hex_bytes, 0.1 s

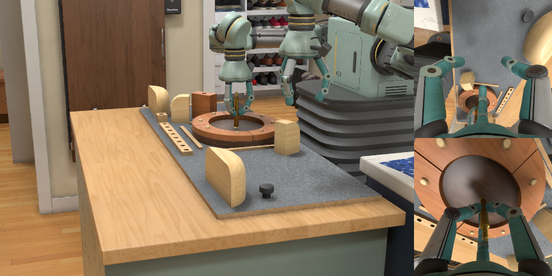R 83 395 1646, 3 100 -1, 46 -2 -89, 8, tips 0 -11 146, 11 7 146, -10 6 146. L 209 278 1306, 0 100 0, -56 0 -83, 75, tips 0 46 147, 39 -23 146, -39 -23 146. Base. Camera 479, 0 28 96, 100 0 0

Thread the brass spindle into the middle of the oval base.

8028028077F77F8954FFF8007C082484D82C8347B4828834800800800800800800789800800800800800800800800800800800800
